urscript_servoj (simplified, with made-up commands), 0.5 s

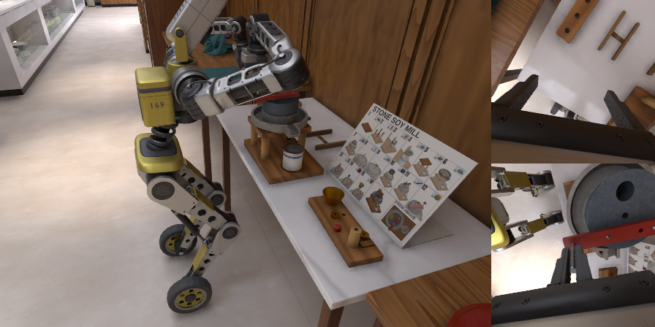R joints 119 37 -79 121 -55 101 0, 283 -106 312, 0 0 -100, 100 0 0, 9. L joints 134 69 -114 123 -82 92 70, 385 302 252, 24 9 -97, 34 -94 0, 110. Torso joints 317. Base. Camera -108 -1144 697, 27 80 -54, 95 -31 1
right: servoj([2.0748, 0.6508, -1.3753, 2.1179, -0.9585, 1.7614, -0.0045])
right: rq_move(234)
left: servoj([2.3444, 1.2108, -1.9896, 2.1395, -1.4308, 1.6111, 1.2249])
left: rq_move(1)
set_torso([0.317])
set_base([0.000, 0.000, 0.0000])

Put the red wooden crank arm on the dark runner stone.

right: servoj([2.0547, 0.6549, -1.3868, 2.1424, -0.9821, 1.7440, 0.0043])
right: rq_move(255)
set_base([0.000, 0.000, 0.0003])
